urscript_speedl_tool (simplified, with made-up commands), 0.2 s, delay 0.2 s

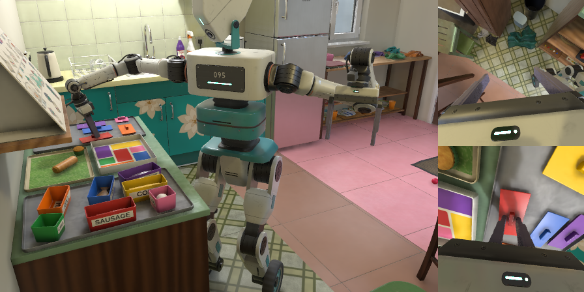R -620 644 1713, 21 97 15, -56 0 83, 28. L 415 454 1123, -11 97 -24, -91 0 42, 128. Base. Camera 675, -1 39 92, 100 2 0

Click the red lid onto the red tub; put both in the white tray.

right: speedl(in_tool([0.000, 0.000, 0.000, 0.00, 0.00, 0.00]), a=5)
right: rq_move(255)
left: speedl(in_tool([0.000, 0.000, 0.000, 0.00, 0.00, 0.00]), a=5)
left: rq_move(0)
set_base([0.000, 0.000, 0.00])
